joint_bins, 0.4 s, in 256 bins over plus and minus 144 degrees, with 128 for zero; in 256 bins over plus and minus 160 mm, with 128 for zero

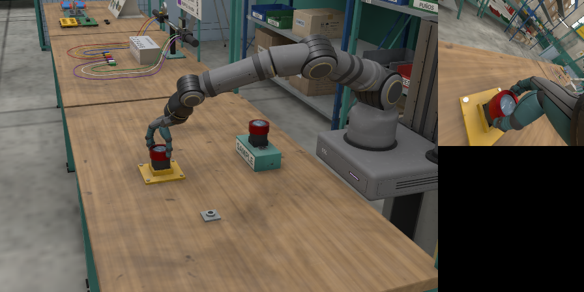R joints -18 59 -40 63 4 44 59, 645 -113 71, 0 2 -100, 50 -87 -2, 52, tips 15 7 105, 20 71 105, 6 71 105. Torso joints 574. Base. Camera 887 1089 653, -29 -86 -42, -95 31 2

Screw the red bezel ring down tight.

133 136 126 111 130 144 140 116 128 128 128 128 129 128 128 128 128 128 128 128 128
